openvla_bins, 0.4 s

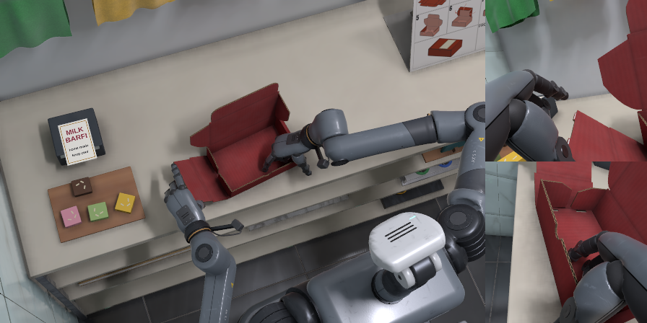R 115 17 1877, 3 55 83, -98 -16 14, 69, tips 17 -13 122, 29 101 125, 6 44 75, -13 40 67. L -142 64 1761, -9 -37 93, 62 71 34, 76, tips 16 18 120, 29 -105 124, 6 -44 75, -13 -40 66. Base. Camera 1779, 6 -34 -94

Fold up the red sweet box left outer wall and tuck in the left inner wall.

128 128 128 128 128 128 146 128 128 128 128 128 128 128 128 128 128 128 128 145 100 134 106 161 108 175 129 125 129 128 128 128 128 128 128 128 128 128 128 128 128
